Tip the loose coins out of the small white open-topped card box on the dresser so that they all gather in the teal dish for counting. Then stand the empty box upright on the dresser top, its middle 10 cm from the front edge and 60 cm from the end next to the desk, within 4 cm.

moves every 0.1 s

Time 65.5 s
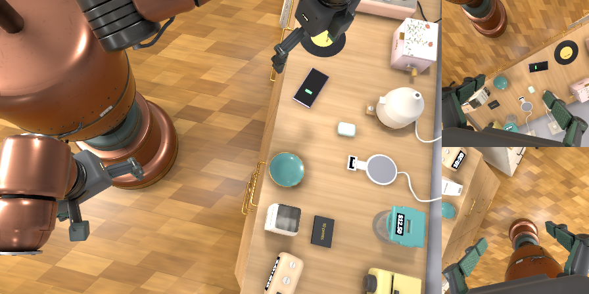C574 R440663270500600500415500448138e355612261 L546654347500600500585500553138e459604334

hold
L503501500501500499500
L508502498503500499500
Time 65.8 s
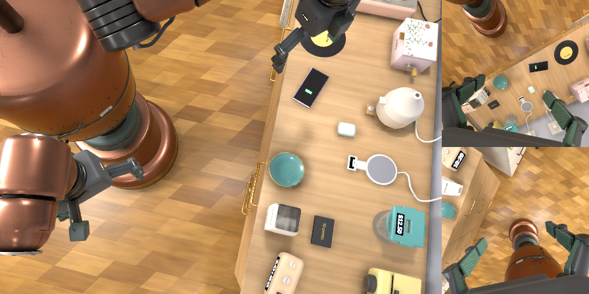C574 R440663270500600500415500448138e355612261 L546654347500600500585500553138e459604334

L519505496508501497500
L531509493513502495500
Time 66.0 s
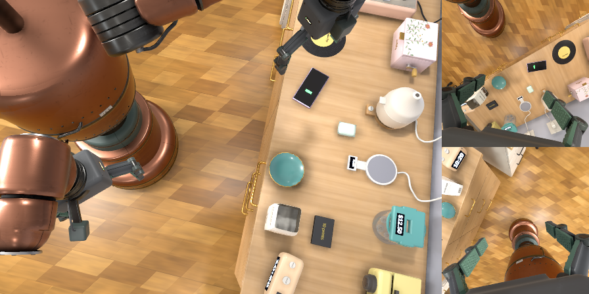C574 R440663270500600500415500448138e355612261 L548654347501600504585497552138e461606332

L542512491517502492500
L549513489519502491500
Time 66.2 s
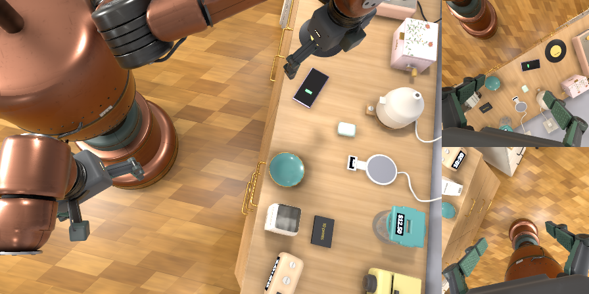C574 R440663270500600500415500448138e355612261 L555656345505599514586488550138e465611329

L551512489520502489500e527535482
R499499501 L552512489520502488500e526536484
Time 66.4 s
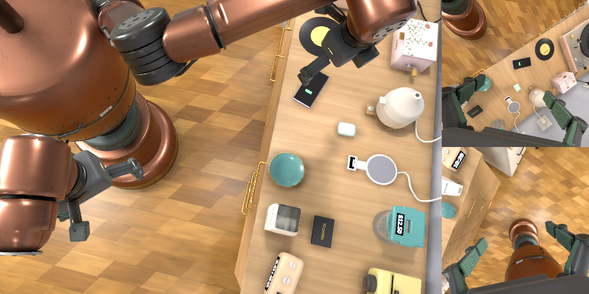C574 R440663270500600500415500448138e355612261 L564658343511596526585477547138e470617326

L551511489520502487500e523536486
L549510489519502486500
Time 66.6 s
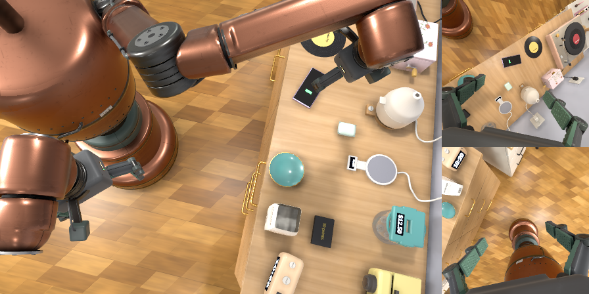C574 R440663270500600500415500448138e355612261 L573661341518591537583466543138e475623323

L547508489519502485500
L545507490518502484500
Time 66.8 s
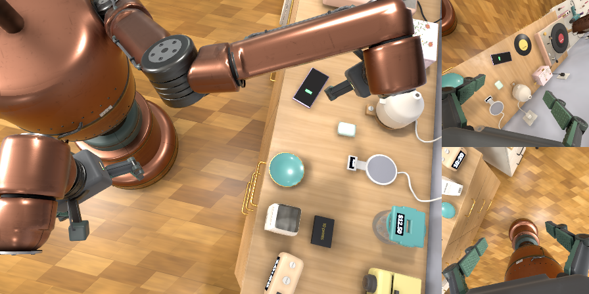C574 R440663270500600500415500448138e355612261 L582662339526584547581454537138e479630321

L543505490518503483500
L541504490517503483500
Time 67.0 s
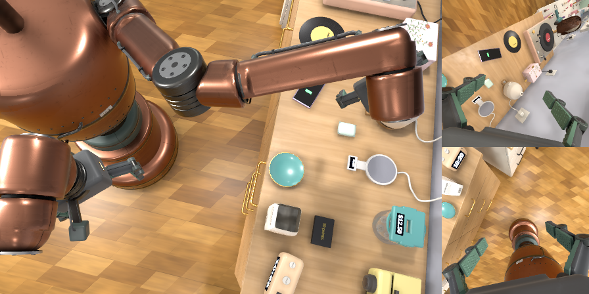C574 R440663270500600500415500448138e355612261 L590663337535575556576443531138e483637319

L538503490517503483500
L535502491516503483500
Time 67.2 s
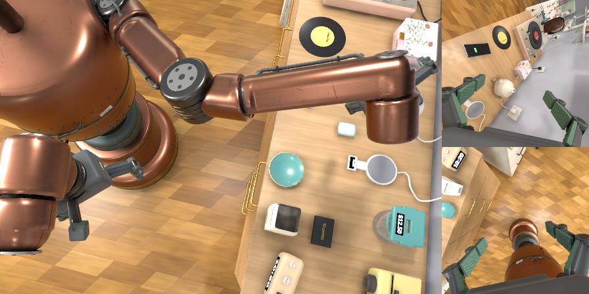C574 R440663270500600500415500448138e355612261 L597664335543565562570432523138e485643318

L532501491516503483500
L529500491516504483500
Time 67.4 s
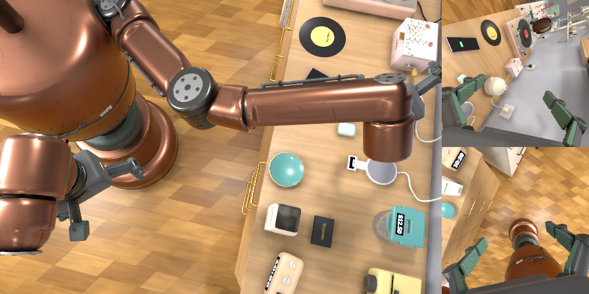C574 R440663270500600500415500448138e355612261 L603664334550554568563424515138e487650317

L526499491516504483500
L523499492516505483500e501533491
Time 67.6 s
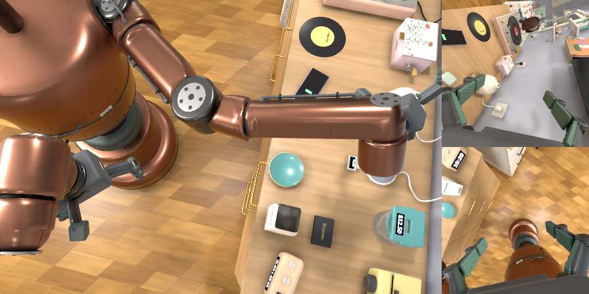C574 R440663270500600500415500448138e355612261 L608664332556542571555417506138e489656316

L520498492516506483500
L516498491517507483500
